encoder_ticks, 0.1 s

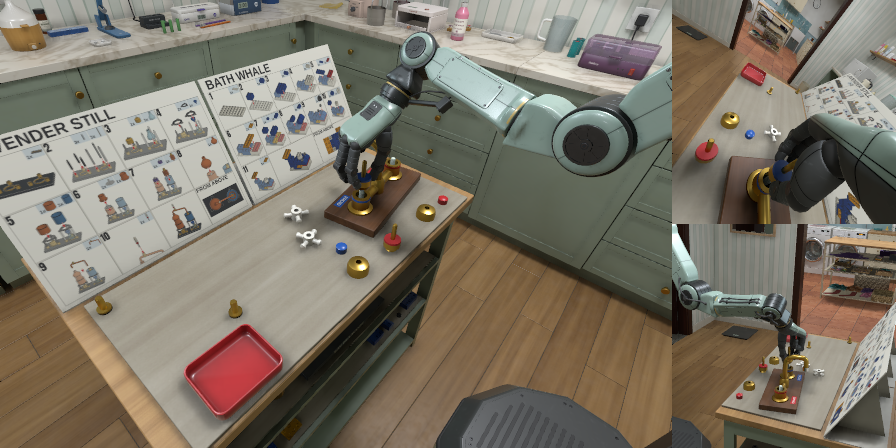R joints 9 28 72 36 -92 -76, 662 37 119, 0 0 -100, 32 95 0, 28, tips 19 32 148, 31 78 149, 8 79 149, -13 52 68. Torso joints 691. Base. Camera 264 590 561, 49 -58 -65, -74 -67 4
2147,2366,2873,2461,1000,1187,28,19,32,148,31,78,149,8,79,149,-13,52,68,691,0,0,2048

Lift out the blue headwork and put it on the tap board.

2145,2366,2889,2459,995,1206,13,21,49,144,30,69,147,8,70,146,-13,52,68,691,0,0,2048
